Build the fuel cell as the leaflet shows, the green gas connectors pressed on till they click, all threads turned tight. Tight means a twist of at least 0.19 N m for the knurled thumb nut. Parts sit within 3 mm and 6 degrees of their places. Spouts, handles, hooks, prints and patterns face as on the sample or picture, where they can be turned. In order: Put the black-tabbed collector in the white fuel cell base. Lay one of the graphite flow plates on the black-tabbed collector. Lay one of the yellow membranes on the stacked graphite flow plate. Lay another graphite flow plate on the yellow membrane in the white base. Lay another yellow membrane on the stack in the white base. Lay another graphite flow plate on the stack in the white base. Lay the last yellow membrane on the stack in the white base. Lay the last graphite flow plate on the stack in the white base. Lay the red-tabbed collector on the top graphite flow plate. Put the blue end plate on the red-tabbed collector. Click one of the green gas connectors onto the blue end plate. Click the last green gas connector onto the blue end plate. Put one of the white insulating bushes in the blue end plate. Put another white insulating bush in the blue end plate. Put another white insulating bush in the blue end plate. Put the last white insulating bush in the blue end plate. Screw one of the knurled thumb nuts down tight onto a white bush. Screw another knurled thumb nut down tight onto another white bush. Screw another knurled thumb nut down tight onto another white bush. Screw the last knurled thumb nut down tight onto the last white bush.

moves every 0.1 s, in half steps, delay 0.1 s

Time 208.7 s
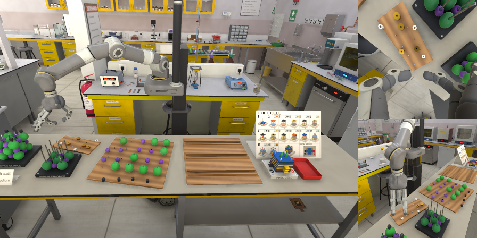C529 R327652505500600500427500431026t500474658i530624657m500523660r470622659e408552553

hold
hold
hold
hold
hold
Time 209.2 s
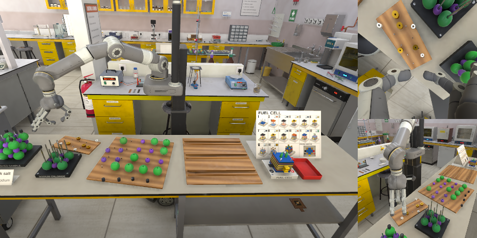C529 R326652505500600500427500431026t500474658i530624657m500523660r470622659e407551553

hold
hold
R496518495499496502500
R496540489499490502500
R490568483497484500500
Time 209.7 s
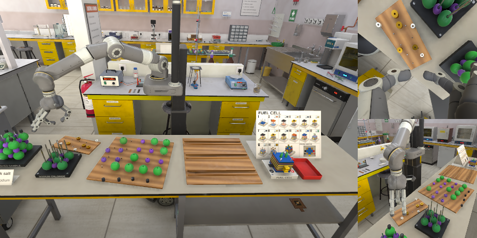C529 R326653505499600499428499431026t500474658i530624657m500523660r470622659e407552553

R487586478495480504500
R489586482496480505500
R492570487496482505500
R496548492
R498526499499496502500
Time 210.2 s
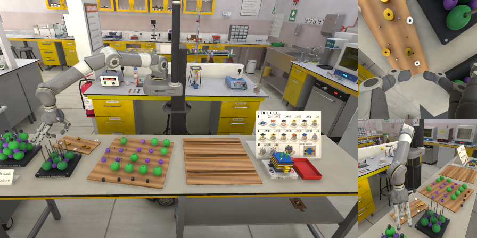C529 R323674500498600497441496419026t500474658i530624657m500523660r470622659e401566552

R500510500
R501502498499498502500
R500502500
hold
hold
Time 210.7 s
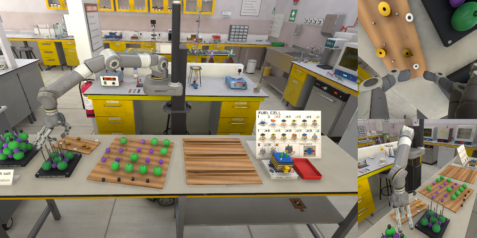C529 R323678499497600496443495418026t500474658i530624657m500523660r470622659e401568552

hold
R502512501
R502526501
R502534501498500499500
R500532500
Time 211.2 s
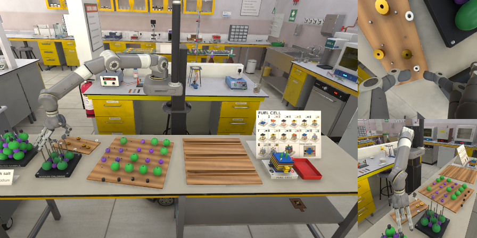C529 R323682499497600496443495418026t500474658i530624657m500523660r470622659e400570552

R499524502
R499516502
hold
hold
hold
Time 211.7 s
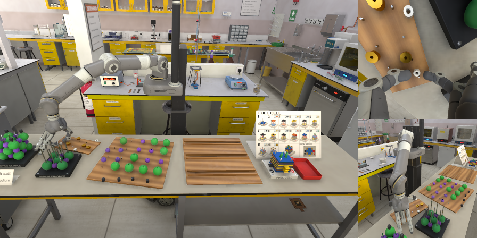C529 R323687500497600495443495418026t500474658i530624657m500523660r470622659e399574552

R502500501
hold
R500500500t500504500m500495499r500502498
Rt500505500
Rm500495500
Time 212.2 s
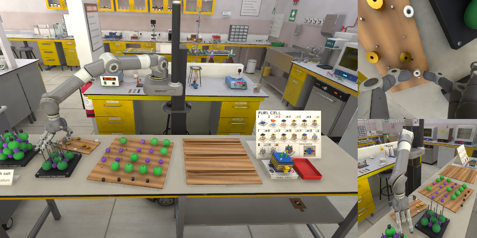C529 R323687500497600495443495418023t500475658i530624657m500522660r470622660e399574552

Rt500504500m500495500r500503497
Rt500503500m500495500
Rt500503500m500495500
Rt500504500m500495500
Rt500504500m500495500
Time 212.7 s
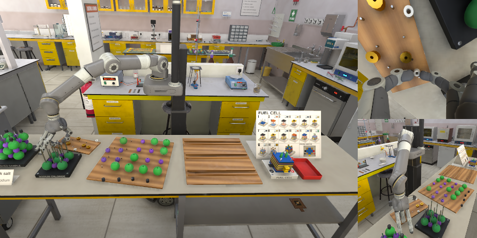C529 R323687500497600495443495418011t500480658i530624657m500514660r470621660e399574552

Rt500501500m500499500
Rt500501499i500499501m500497498r500503497
R500500500t500502498i500495504m500495497r500500499
R500492500i500493506r500497502
R500482500t500504498i500492506m500493497r500496503
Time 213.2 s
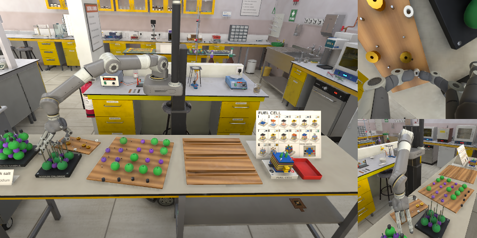C529 R323687500497600495443495418009t500481658i530622659m500513660r470618662e399574552

R500464500i500492506r500496503
R502448501503500500500t500505497i500492506m500492496r500497502
R503428500504498498500i500492505r500498501
R507416498505496496500i500492505r500499501e516464499
R509412494505496496500i500492505e516466499
